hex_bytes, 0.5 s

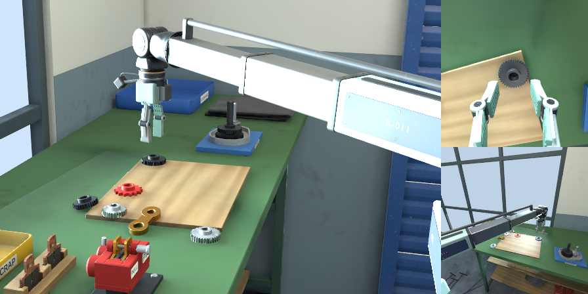R -158 447 1565, 0 100 0, 42 0 91, 46. Base. Camera 1350, 1 29 96, 100 -2 0

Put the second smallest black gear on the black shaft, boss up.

7D77E89827F981C801858800800800
